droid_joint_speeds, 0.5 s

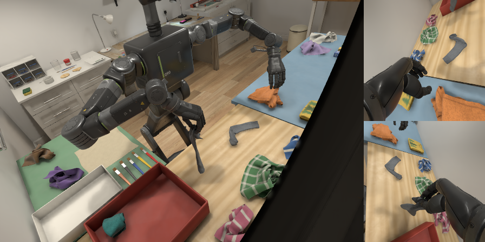R joints 65 64 -55 130 81 -71 12, 369 -177 1068, 0 -1 -100, 65 76 -1, 0, tips 16 43 123, 21 57 126, 4 55 124, -13 51 122, -27 53 109. L joints 18 89 -31 106 115 -45 -49, 386 384 968, 5 -6 -100, -64 76 -7, 36, tips 15 -22 125, 21 -72 125, 4 -72 126, -13 -73 122, -28 -74 109. Torso joints 356. Base. Camera 843 -561 1619, -63 44 -64, 68 72 -17

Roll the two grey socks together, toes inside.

[0.17, -0.53, -0.12, -0.20, -0.07, -0.19, 0.02, 1.00, 0.000, 0.000, 0.000, 0.000, 0.000, 0.000, 0.000, 0.000, 0.000, 0.000, 0.000, 0.000, 0.000, 0.000, 0.000, 0.00, 0.00, 0.00, 0.00, 0.00, 0.00, 0.00, 0.62, 0.000, 0.000, 0.000, 0.000, 0.000, 0.000, 0.000, 0.000, 0.000, 0.000, 0.000, 0.000, 0.000, 0.000, 0.000, 0.000, 0.000, 0.000, 0.000]
